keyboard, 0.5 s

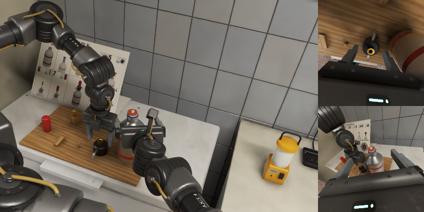R -7 584 716, -17 26 95, 98 0 18, 110. L -136 768 828, 0 100 0, 94 0 -34, 72. Base. Camera 842, 6 58 81, 99 -10 0

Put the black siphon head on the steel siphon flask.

L> f22
